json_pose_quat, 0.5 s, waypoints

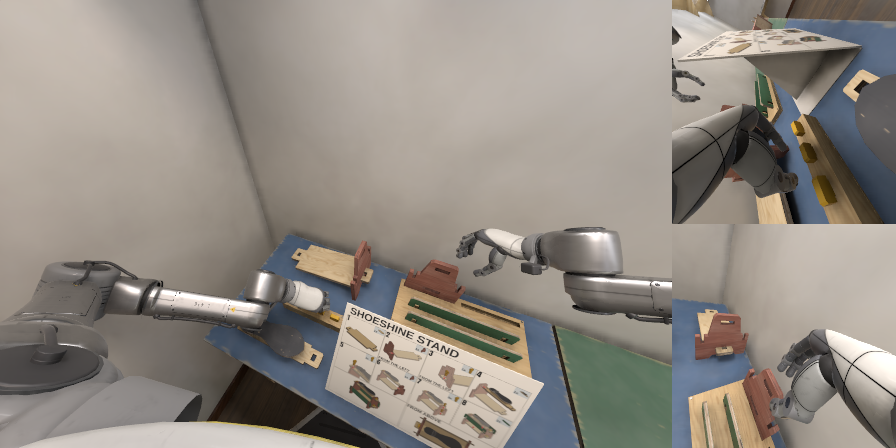R 553 -266 303, 1 16 -99, 88 47 8, 42, tips 14 22 134, 24 79 136, 6 80 135, -11 80 131. L 457 144 93, 47 -7 -88, 11 99 -2, 23, tips 14 -23 134, 16 -78 136, 7 -47 80, -11 -43 71. Base. Camera 134 16 805, 69 14 -71, 20 -98 0
{"right": {"position": [0.553, -0.266, 0.303], "rotation": [0.038, -0.508, -0.857, -0.072], "gripper": 0.042, "thumb": [0.014, 0.022, 0.134], "index": [0.024, 0.079, 0.136], "middle": [0.006, 0.080, 0.135], "ring": [-0.011, 0.080, 0.131]}, "left": {"position": [0.457, 0.144, 0.093], "rotation": [0.246, 0.051, 0.968, -0.025], "gripper": 0.023, "thumb": [0.014, -0.023, 0.134], "index": [0.016, -0.078, 0.136], "middle": [0.007, -0.047, 0.080], "ring": [-0.011, -0.043, 0.071]}, "base": [0.000, 0.000, 0.000]}

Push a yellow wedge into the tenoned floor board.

{"right": {"thumb": [0.013, 0.022, 0.134], "index": [0.024, 0.079, 0.135], "middle": [0.006, 0.079, 0.135]}, "left": {"position": [0.435, 0.139, 0.090], "rotation": [0.275, 0.096, 0.956, -0.028], "index": [0.016, -0.079, 0.136], "ring": [-0.011, -0.044, 0.071]}}
